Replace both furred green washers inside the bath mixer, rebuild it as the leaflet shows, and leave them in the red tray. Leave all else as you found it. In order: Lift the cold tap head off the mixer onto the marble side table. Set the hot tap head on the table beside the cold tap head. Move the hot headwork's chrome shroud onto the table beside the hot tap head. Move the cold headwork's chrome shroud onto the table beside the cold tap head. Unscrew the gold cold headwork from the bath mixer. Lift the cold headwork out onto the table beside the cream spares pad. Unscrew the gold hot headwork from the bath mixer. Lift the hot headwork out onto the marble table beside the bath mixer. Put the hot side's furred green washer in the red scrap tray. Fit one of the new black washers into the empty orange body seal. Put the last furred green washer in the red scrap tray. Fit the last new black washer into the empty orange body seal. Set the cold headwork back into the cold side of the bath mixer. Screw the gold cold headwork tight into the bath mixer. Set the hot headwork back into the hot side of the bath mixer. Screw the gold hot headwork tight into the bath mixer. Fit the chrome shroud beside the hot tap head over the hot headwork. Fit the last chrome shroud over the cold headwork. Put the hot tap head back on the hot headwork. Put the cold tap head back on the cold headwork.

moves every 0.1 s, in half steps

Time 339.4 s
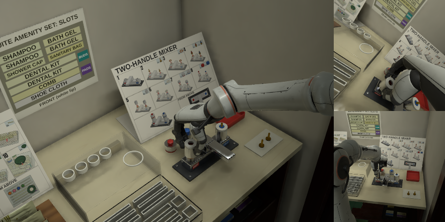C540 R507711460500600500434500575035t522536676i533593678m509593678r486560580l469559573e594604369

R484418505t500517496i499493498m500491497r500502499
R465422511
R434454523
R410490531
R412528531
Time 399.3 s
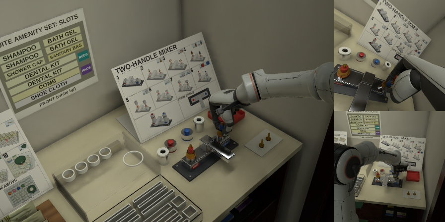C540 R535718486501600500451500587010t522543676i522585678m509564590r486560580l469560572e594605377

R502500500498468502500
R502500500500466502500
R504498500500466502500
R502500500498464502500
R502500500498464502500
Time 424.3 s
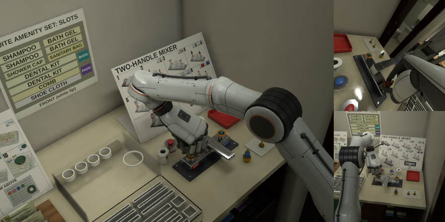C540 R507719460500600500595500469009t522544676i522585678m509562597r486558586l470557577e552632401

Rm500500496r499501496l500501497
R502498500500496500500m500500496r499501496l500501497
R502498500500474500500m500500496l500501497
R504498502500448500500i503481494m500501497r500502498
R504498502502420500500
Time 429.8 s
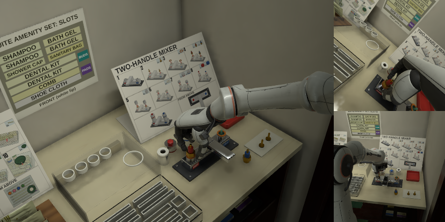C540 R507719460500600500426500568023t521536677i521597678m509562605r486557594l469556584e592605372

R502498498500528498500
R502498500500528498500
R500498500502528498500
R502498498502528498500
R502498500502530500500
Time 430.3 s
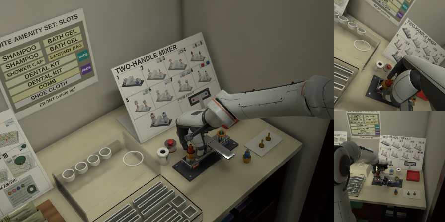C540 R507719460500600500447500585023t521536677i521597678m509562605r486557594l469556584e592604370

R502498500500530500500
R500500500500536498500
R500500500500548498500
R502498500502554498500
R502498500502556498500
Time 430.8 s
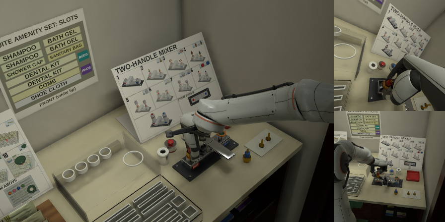C540 R507719460499600500484500599023t521536677i521597678m509562605r486557594l469556584e588605371

R500500500500570498500
R500502500500584496500
R500502498500596496500
R502502498500598496500
R502502498498600496500
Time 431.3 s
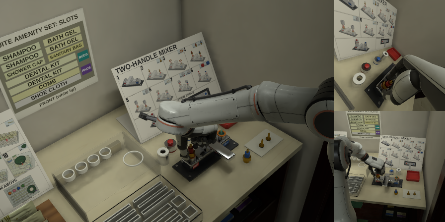C540 R507718460499600501566500575023t521536677i521597678m509562605r486557594l469556584e567614382

R502502498498602498500
R502502498496604498500t500504500i500496500
R500504498496606498500t501505499i501495499r500500499l501500500
R500504498496602498500t500501500i500498500r500499500
R502504498496584498500t500504500i500495500r500500501
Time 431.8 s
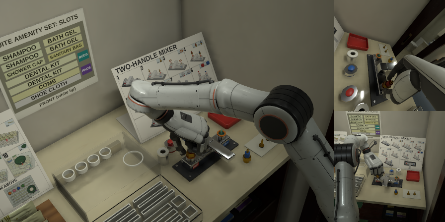C540 R507719460500600502600500496017t521540676i522594678m509562605r486557593l470556584e553627396

R502502498496558500500
R502502498496532502500t500504500i500494500
Rt500504500i500494500
R502498498t500501500i500494500
Rt500502499i500496499r500500499
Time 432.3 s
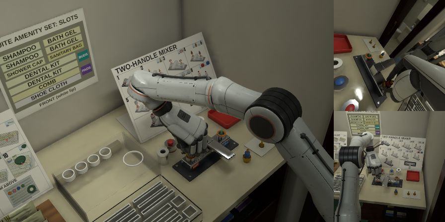C540 R507719460500600500595500468011t522543677i522587679m509562605r486557594l470556584e552632401

Rt501510497i502490496m500500497r500500496l500500498
Rt501518495i503483494m500499495l501500496
R502498500500492500500t501520494i503481493m500500495r500500496
R504498500500470500500m500500495r500500496l501501496
R506498500500444500500i503481494m500500496r500500496
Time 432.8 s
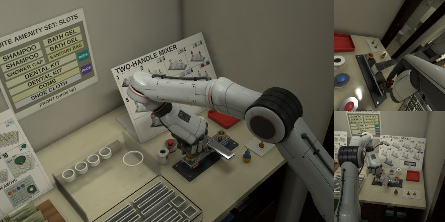C540 R507719460500600500598500478009t521544676i522586678m509562599r486557589l470556580e552631400

R504498500500416500500m500500496r500501496l500501497
R504496500500398500500m500500496r500501496l500501497
R502496500502394500500m500500496r500501496l500501497
R502498500502396502500m500500496r500501496l500501497
R502498500502398502500m500500496l500501497
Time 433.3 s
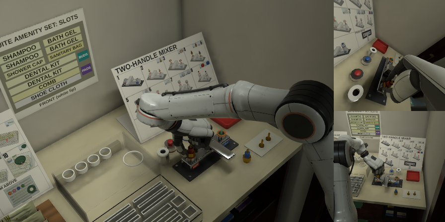C540 R507719461500600499577500564009t521544676i522585678m510563593r486558582l469558574e565615384

R502498500502402502500m500501497r499502498l500501498
R502498500500402502500
R504498498500404502500
R504498498502414502500m499501499r500502499
R504498498502430504500
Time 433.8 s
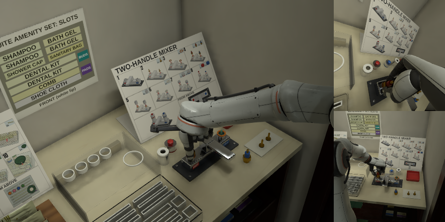C540 R507719460501600500499500600010t522544676i522585678m509564590r486560580l469559573e584606373

R504498498500440504500
R504498498498444502500
R504498500500452502500
R504498500500462504500
R504498500498470504500
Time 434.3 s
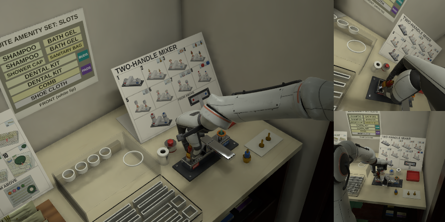C540 R506719460501600500452500588010t522544676i522586678m509564589r486561580l469559572e591605370

R504498500498472502500
R504498500500472502500
R504498500500472502500
R504498500498470500500
R504498500498470500500
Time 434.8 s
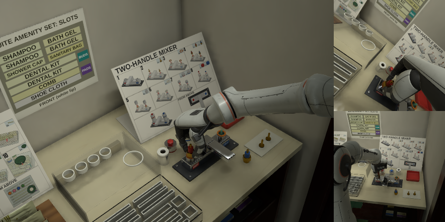C540 R507719460501600501430500571010t522544676i522586678m509564589r486561580l469559572e592605371

R504498500498470502500
R504498500498468502500
R502498500498466502500
R502498500498466500500
R502498500498468500500
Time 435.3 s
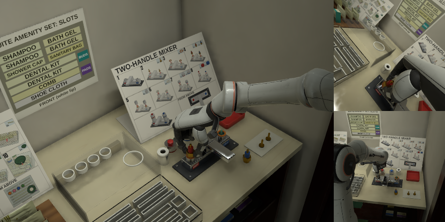C540 R506719460501600501412500547010t522544676i522586678m509564589r486561580l469559572e591605375

R502498500498466502500
R502498500498456502500
R502498500498442502500
R502498500498436500500
R502498500498428500500
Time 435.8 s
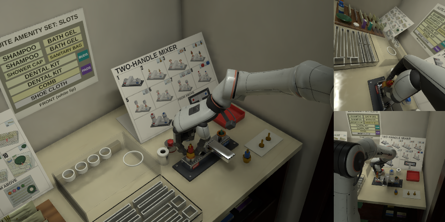C540 R506719460500600501400500502010t522544676i522586678m509564589r486561580l469559572e587608385

R502498500496414500500
R502498500496408500500t501512497i502489496
R502498500496420500500t500502500i500498500
R502498500496446498500t500499500i500501500
R502498500496474498500t500499500i500501500
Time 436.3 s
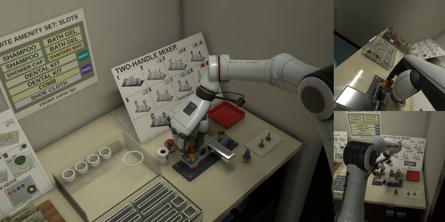C540 R507719460499600501424500434012t522543676i522588679m509564589r486561580l469559572e577618402

R502500500496502498500t500498499i500501499
R502498502498532498500t499498500i499502500
R504498502500558500500t499493500i499509500m500498504r500498503l501498503
R504496500500582500500t499495501i499509500m500499505r500496505l500499505
R502498498500592500500i500505499m500498510r500498509l501497505
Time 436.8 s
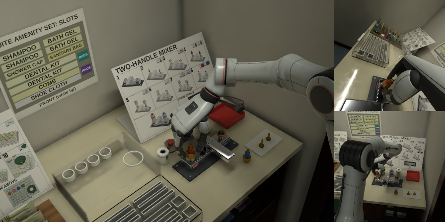C540 R507719460501600499405501468022t521537676i521596678m509563593r486559583l469558575e583613394

R502496498502586502500m500500507r500499507l501498506
R502496498504576502500i500499500m500501506r500500506l500500504
R502496498504568502500m500500503l500501504
R502496498504556500500m500500503r500500503l500500502
R502496498504540500500m500500503l501499503
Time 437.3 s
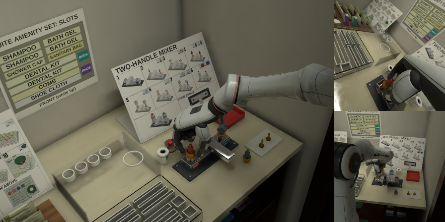C540 R507719460500600498407501536022t521536677i522598678m509562601r486558592l469556583e590606378

R500498498504534500500m500500503
R500498498502532500500m500500503
R502496498502532500500
R502498498502534498500
R500498498502532498500
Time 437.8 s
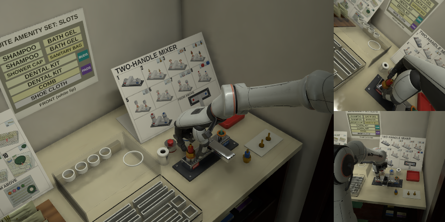C540 R507719460500600499423501564022t521536677i522597678m509562605r486558593l470556584e592605372

R500498500502530500500
R500498500502528500500
R502498498502528498500
R502498498502528498500
R502500500502528498500
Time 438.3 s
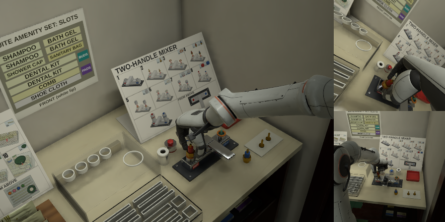C540 R507719460500600499443500582022t521536677i522597678m509562605r486558593l470556584e592604370

R502500500502528498500
R502498500500530500500
R502498500500540500500
R502500500502550498500
R500498500502554496500
